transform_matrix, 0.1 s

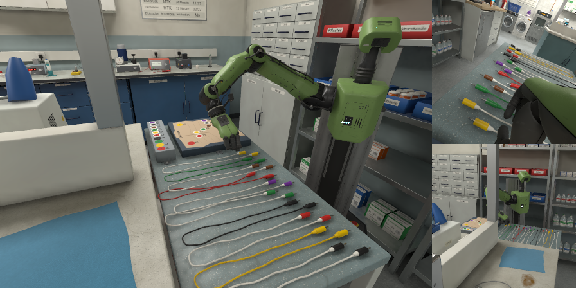R 498 -377 29, -18 15 -97, 65 76 0, 5, tips 17 32 106, 18 62 107, 6 44 75, -10 40 66. Base. Camera 1164 -96 411, -79 -42 -45, -48 88 1
matrix: -0.739 0.649 -0.179 0.498 0.631 0.760 0.153 -0.377 0.235 0.000 -0.972 0.029; gripper: 0.005; thumb: 0.017 0.032 0.106; index: 0.018 0.062 0.107; middle: 0.006 0.044 0.075; ring: -0.010 0.040 0.066
base: 0.000 0.000 0.000

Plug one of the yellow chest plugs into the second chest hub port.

matrix: -0.799 0.580 -0.161 0.492 0.567 0.815 0.121 -0.369 0.202 0.005 -0.979 0.013; gripper: 0.006; thumb: 0.018 0.032 0.106; ring: -0.010 0.040 0.065
